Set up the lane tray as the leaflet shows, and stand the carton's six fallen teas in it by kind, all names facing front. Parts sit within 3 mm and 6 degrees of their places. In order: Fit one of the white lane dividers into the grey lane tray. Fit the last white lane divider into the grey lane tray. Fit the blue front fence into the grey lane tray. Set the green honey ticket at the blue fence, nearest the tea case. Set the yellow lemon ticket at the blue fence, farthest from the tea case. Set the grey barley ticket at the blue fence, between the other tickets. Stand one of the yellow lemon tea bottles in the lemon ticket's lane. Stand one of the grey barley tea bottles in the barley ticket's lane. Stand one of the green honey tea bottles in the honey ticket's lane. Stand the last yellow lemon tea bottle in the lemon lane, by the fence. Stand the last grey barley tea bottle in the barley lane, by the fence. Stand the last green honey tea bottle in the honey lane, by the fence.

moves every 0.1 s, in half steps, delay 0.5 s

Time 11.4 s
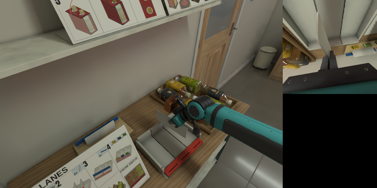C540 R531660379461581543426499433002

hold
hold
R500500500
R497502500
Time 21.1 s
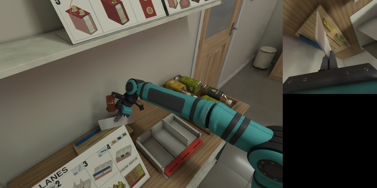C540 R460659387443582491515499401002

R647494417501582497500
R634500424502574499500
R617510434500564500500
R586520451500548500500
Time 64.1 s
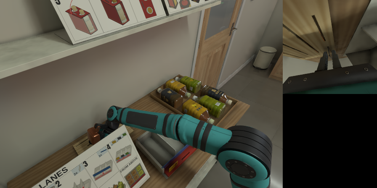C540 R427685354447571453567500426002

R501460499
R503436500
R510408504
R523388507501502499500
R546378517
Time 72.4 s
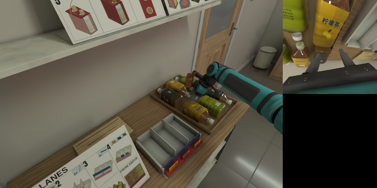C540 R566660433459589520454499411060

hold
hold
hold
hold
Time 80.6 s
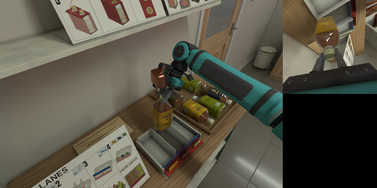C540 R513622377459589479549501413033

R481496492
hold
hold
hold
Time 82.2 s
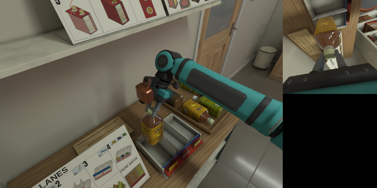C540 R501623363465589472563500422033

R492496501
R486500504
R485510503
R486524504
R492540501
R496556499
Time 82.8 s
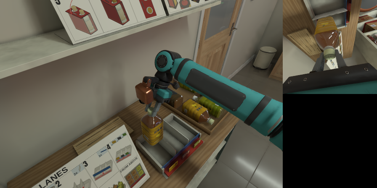C540 R500624363465589472563500422033

R500566497
R501566498
R503558500
R503542500
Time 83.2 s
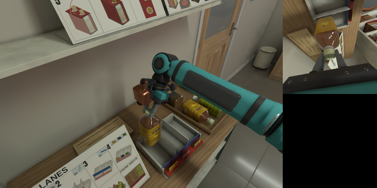C540 R498628364465589472563500422033

R504526498
R504512498
R503510497500500500515
R501504498
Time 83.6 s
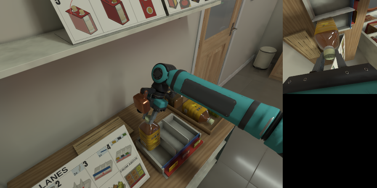C540 R497640363465589472563500422033

hold
hold
hold
hold
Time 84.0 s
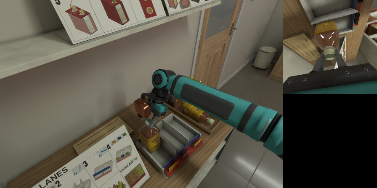C540 R498644363465589472563500422041

R503490500
R506480502500500500512
R511460512502504501500
R514446524502508501500
R518446551500518500500
R520460579500530500500
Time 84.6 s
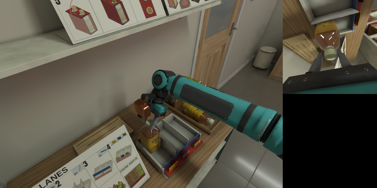C540 R498645363465589472563500422048

R523490614500544500500
R526514641500556500500
R529532656500562500500
R530542663502566501500
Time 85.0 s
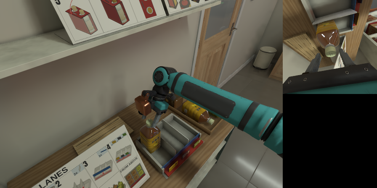C540 R499639366464589473561500420060

R532542664502566501500
R533540665502566499500
R535534667502568498500
R536528670502568500500
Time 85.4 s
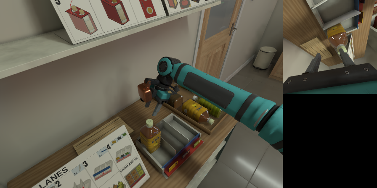C540 R503637385459589482540499408060

R535518670504568500500
R536510669504568500500
R535514666504568499500
R536526661502566501500
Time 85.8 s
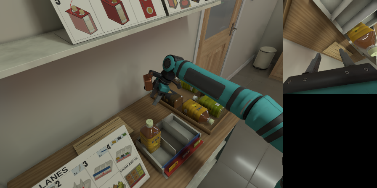C540 R507644412455589497504499400060

R535550654503562501500
R535570644503558501500
R531582630503554498500
R526580614503548498500
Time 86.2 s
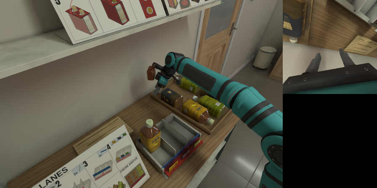C540 R514648443458589516462499407060

R520564586503536500500
R514548559503526500500
R509526532
hold
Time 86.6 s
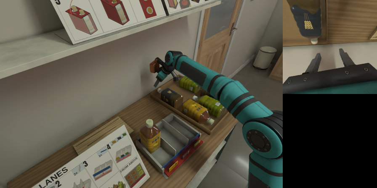C540 R519656464465589528437499423060

hold
hold
hold
R500506497
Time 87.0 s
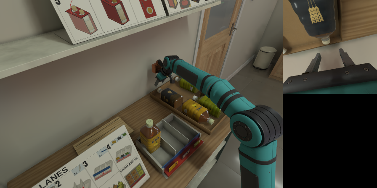C540 R522667479471589535422500437060

R500518497
R500540497
R500560497
R500572497
R500576497500498500500
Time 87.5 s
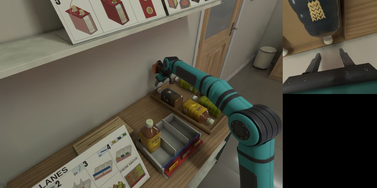C540 R522668480472589536421500438060

R500562497
R500546497
R501524498
hold
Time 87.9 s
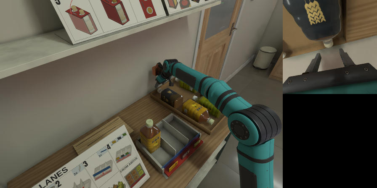C540 R522675480472589536421500438060

hold
R500496497500500500491
R500496497
R500496497500500500491
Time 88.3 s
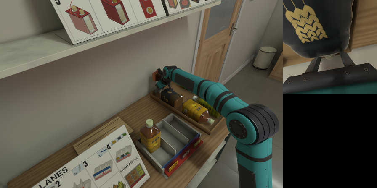C540 R522685480472589536422500438060

hold
R503496497500500500491
hold
R501496498500500500491
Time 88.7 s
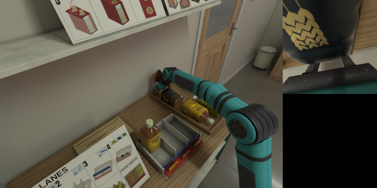C540 R522686480472589535422500438051

hold
hold
hold
R500490497500500500491
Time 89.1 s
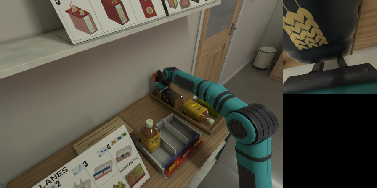C540 R522686480472589535422500438034

R500482497
R500464497
R501444496
R504422495
R505406494
R509390489498500499500
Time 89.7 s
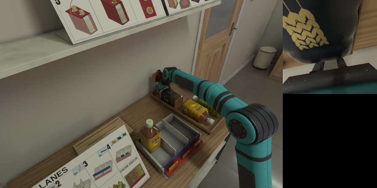C540 R522686480472589535422500437033

R512382482497500498500
R521380471495500496500
R528384461494500495500
R541398449494500495500
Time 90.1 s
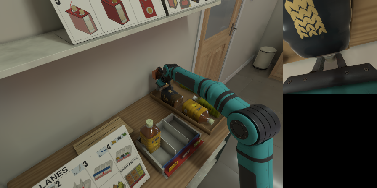C540 R522677480472589535422500438033

R553414434494500495500
R563434422492500494500
R567450413492500494500
R567466413492500494500
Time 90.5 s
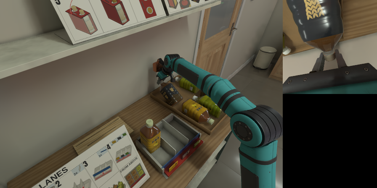C540 R525659476473590534422500438033

R564480418492500494500
R552484432
R541480446494500495500
R527452463
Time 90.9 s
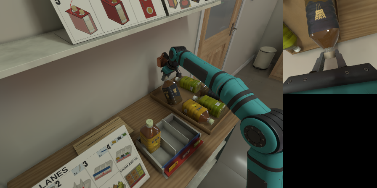C540 R533648465475592531422500437033

R517418475495500496500
R511380483
R506368489
R502384494
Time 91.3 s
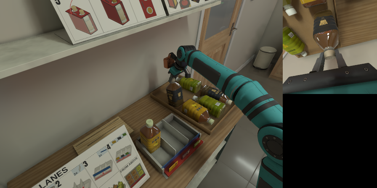C540 R542645454477593529422500437033

R501412496
R501446496
hold
hold
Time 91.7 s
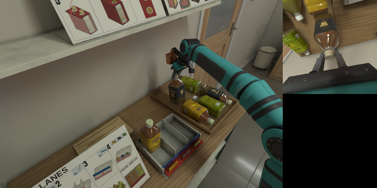C540 R545631451478594527422500438033

hold
hold
R500492487500494500500
R496492473502486501500
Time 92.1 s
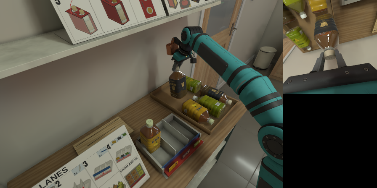C540 R545621451478594527422500437033

R490492448503470503500
R486490427503456503500
R482490407503444506500
R479492396504436507500
R476492391503432507500
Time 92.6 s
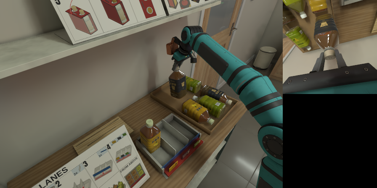C540 R544621450477594527424500435033

R476492388503432508500
R476492388502432508500
R478492386500430511500
R479492385499430511500
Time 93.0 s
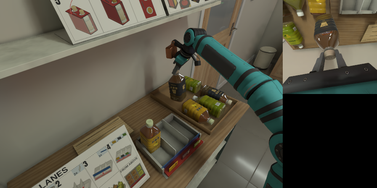C540 R541621438468592522445500417033

R480492384498430511500
R480492385499430510500
R480492384498430510500
R481492386497430510500
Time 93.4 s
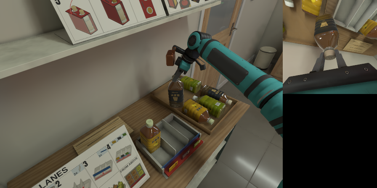C540 R537622420458590509480500402033

R482494386494432509500
R477494395495438509500
R469496405495446507500
R458498429495460504500
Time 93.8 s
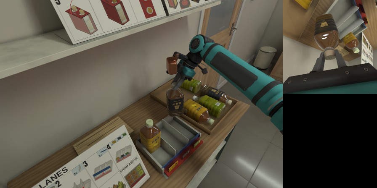C540 R533622402453588491519500402033

R451498449496474502500
R455498471
R465498484499494502500
R481496492
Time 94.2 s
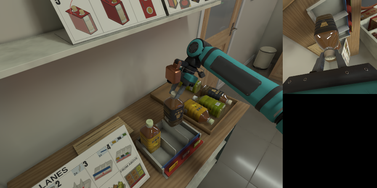C540 R529622384455585473552500415033

hold
hold
hold
R498492499
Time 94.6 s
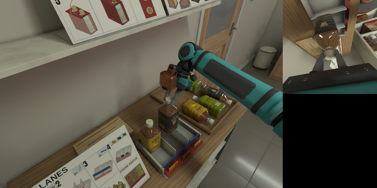C540 R522623378458584466562499421033

R494494501
R488498503
R485504506
R486516504
R489530504
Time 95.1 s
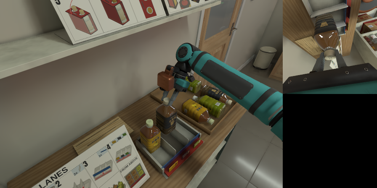C540 R521623378458584466562500422033

R494550501
R498564499
R500568497
R502562497
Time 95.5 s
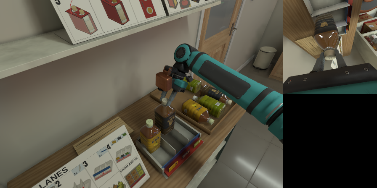C540 R518625379458584466562499422033

R502548497
R502534497
R502518497
R501514496500500500515
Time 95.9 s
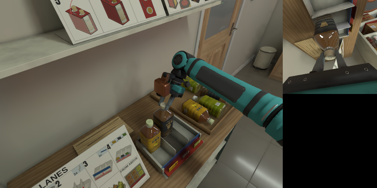C540 R517635380458584466562500421033

R501506498
hold
hold
hold
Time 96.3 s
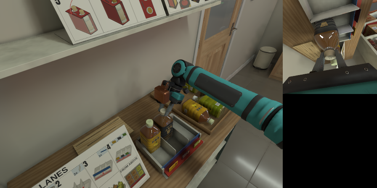C540 R517643379458584466562499421033

hold
R504490498
R507480501500500500512
R515462507500502500500
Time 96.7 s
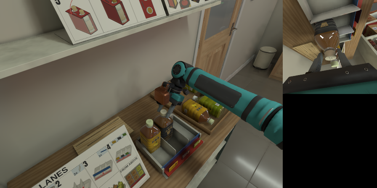C540 R517644379458584466562499422048

R527448511502506501500
R548450517501518498500
R571462522501530498500
R597494530502546497500
R617522540502556497500
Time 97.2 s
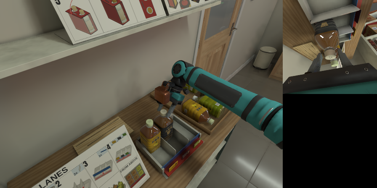C540 R518642380458584466562499421060

R624538558502564497500
R620546577503568495500
R609546602502570494500
R598546621502572492500
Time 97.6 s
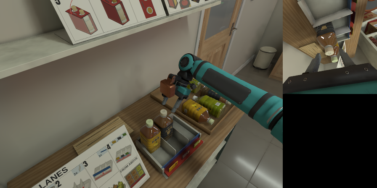C540 R528636384454585473550499414060

R591544636501572494500
R588544642502572494500
R586544643502572494500
R584548640501570494500
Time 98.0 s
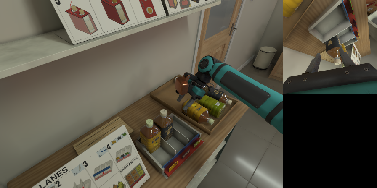C540 R547643395449586491516499401060

R581556637501568494500
R581564633500566494500
R575566624500562496500
R568562609500556496500
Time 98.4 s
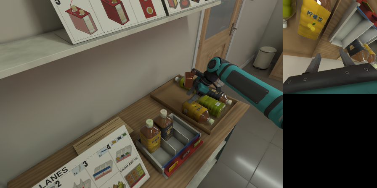C540 R561650418452587511476499403060

R553550582502544496500
R537534558502530496500
R522518532501518499500
hold
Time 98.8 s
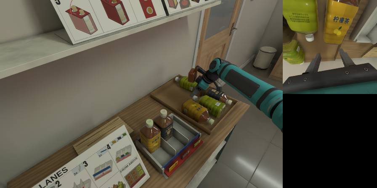C540 R574660440461589526442499418060

R503502503
hold
hold
hold
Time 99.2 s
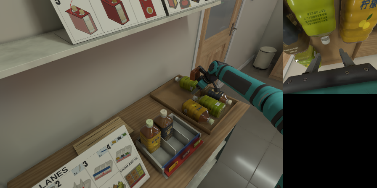C540 R581667451469589533427500432060

R501506499
R501520499
R501542499
R499562499
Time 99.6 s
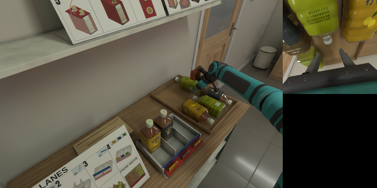C540 R582668452469589533426500433060

R499574499
R499578499
R501564499501500499500
R503546497
R501524496
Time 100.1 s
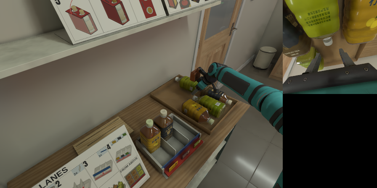C540 R582672452469589533426500433060

R500510497
hold
R500498497500500500491
hold
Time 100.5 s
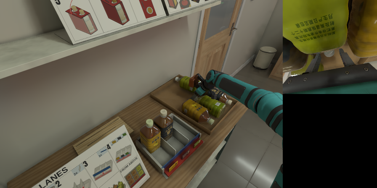C540 R582684452469589534426500433060

R501496499500500500491
R501496499
R501498499500500500491
hold
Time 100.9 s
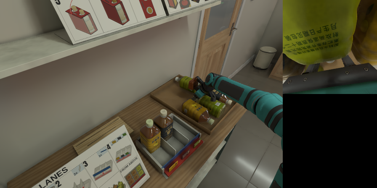C540 R581687452470589534426500433060

R500498497500500500491
hold
hold
hold
